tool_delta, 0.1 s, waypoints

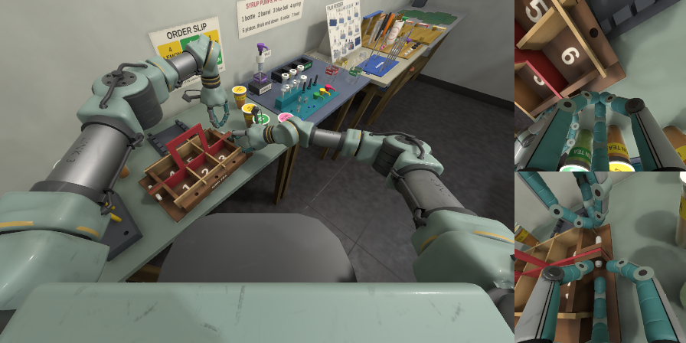R -84 474 494, -80 48 35, 58 77 27, 22, tips 0 -20 146, 16 10 147, -16 9 146. L -155 442 554, -3 100 -8, -73 3 68, 1, tips 0 8 147, 7 -4 147, -8 -5 147. Base. Head 0 54. Camera 512, 0 81 58, 100 0 0

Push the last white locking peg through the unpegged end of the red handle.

R500500501500500500501t500498501i500500500m498502501 L499501519501500488499t500493498i493505497m507504497 B500500500 E499500
